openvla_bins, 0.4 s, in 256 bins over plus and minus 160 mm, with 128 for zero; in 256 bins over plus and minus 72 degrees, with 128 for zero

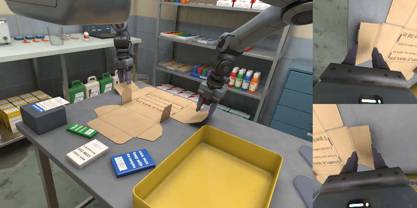R 204 30 870, -19 84 51, 77 44 -45, 45. L -170 -123 1114, 3 93 37, 79 20 -57, 45. Base. Camera 451, 7 -89 -45

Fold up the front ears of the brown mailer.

143 112 143 125 130 124 120 145 113 142 131 126 131 119 128 128 128
